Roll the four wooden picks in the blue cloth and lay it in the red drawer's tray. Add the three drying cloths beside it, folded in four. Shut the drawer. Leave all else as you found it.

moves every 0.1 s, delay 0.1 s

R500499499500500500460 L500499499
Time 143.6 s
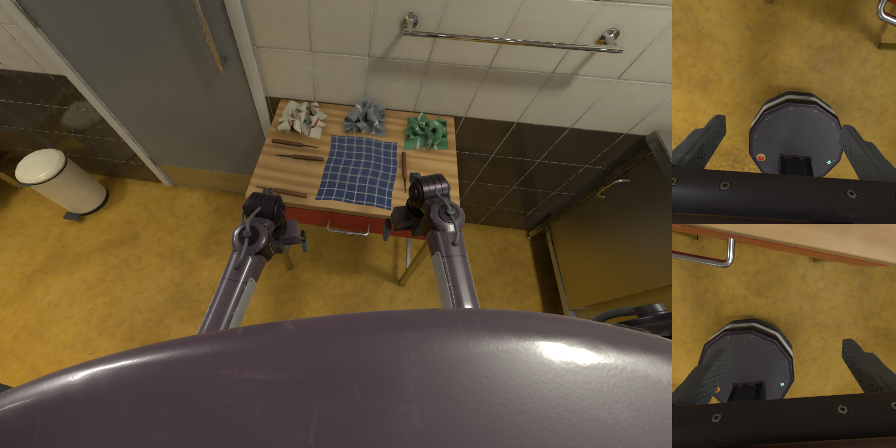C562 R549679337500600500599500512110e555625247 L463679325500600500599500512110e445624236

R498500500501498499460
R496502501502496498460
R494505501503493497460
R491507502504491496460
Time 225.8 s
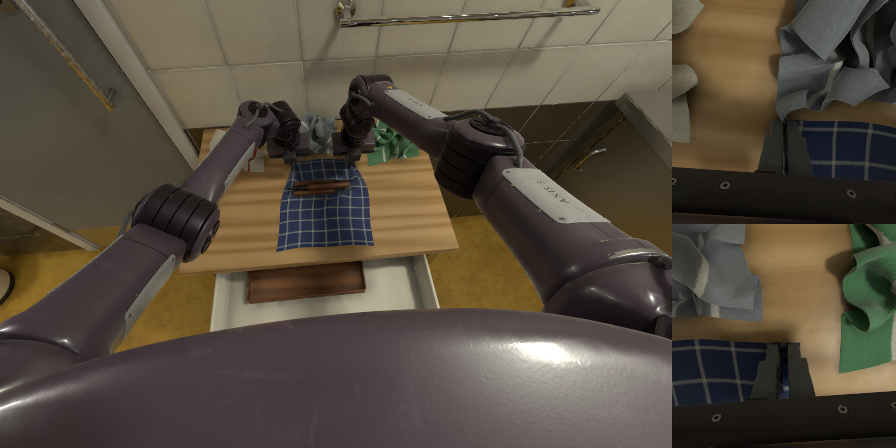C562 R510666394497597526599499512007e550575315 L467666391497597526599500511002e443589295

R501487495500500501500 L500488493
R501484493 L500485491
R501485491501500500500 L500485490501500501500
R501486490503500500500 L500485490503500501500
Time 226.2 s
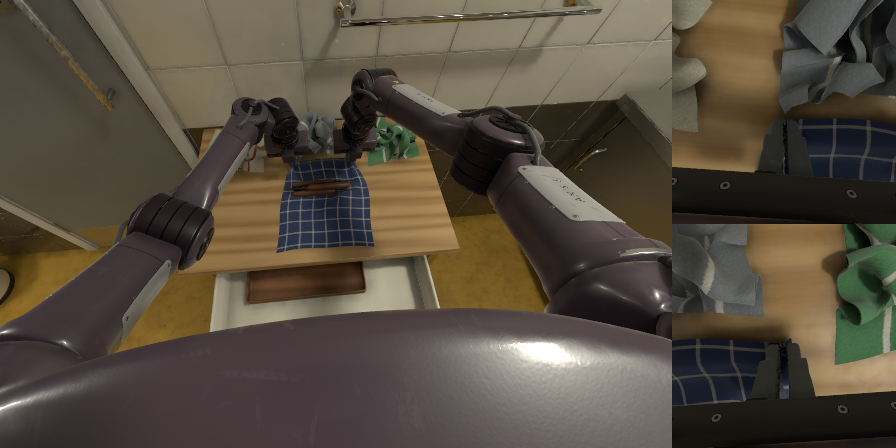C562 R510661392497596526599500512007e557573316 L467661388497597526599499512002e440592292

R502487490503500501500 L500487490504500500500
R501488489504500501500 L501489489504500500500
R501490488506500501500 L501490488505500501500
R502492487506500500500 L501492487506500501500
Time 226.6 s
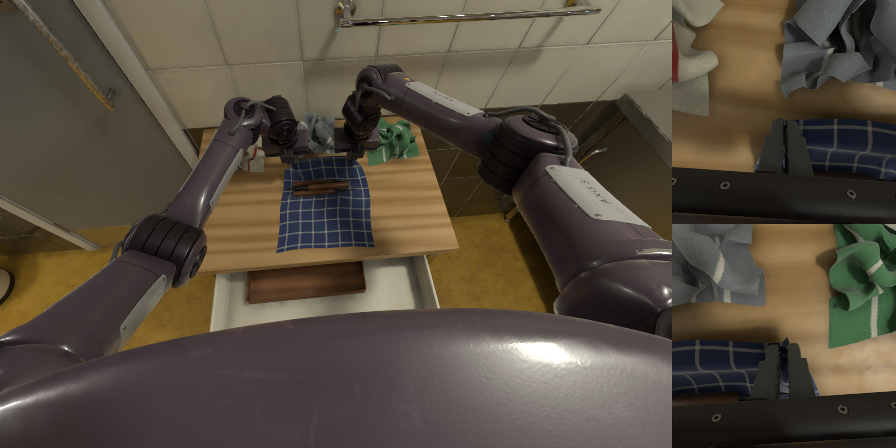C562 R510655388496595532599500512007e568574314 L467656384496595532599500512002e436599286

R502493486507500500500 L501493486507500501500
R501494486508500501500 L501494486507500500500
R501494486507500501500 L501494486507500500500
R501493487507500501500 L502494487508500501500
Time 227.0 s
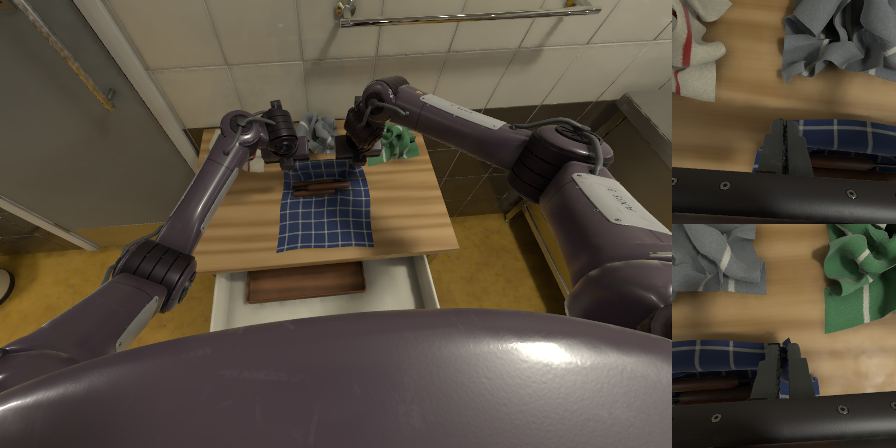C562 R511653382495590543599500512007e578576311 L468653379495591542599500512002e430606279

R501495486508500501500 L501495487508500501500
R501498486508500501500e514500494 L501497486508500501500
R501501486508500501500 L501500486508500501500
R501502486509500501500 L501503486508500501500
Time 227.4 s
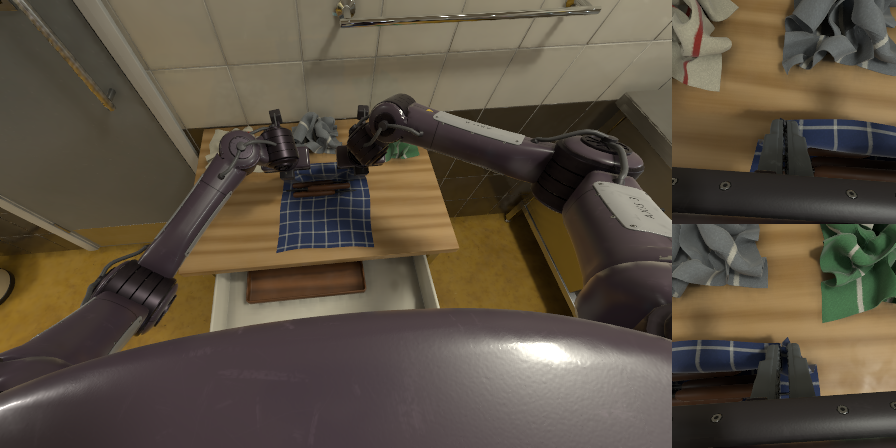C562 R512651377494585553599500512007e586576308 L468651373494585553599500512002e420608272

R501503486509500501500 L501503486509500501500
R501503486508500501500 L501502486509500501500
R501503486508500501500 L501502487509500500500
R502504487509500501500 L502504488509500500500
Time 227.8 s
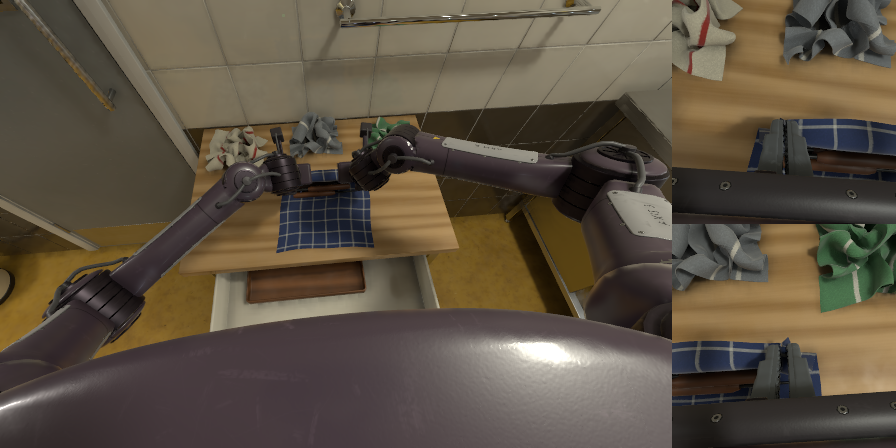C562 R513653371492577563599500512007e592577305 L469652368492577563599500512002e409604269

R501506488509500501500 L501506488508500501500
R501506489508500501500 L501506489508500501500
R501505490507500501500 L501505490507500501500
R501504493506500501500 L500504492505500501500e494488509
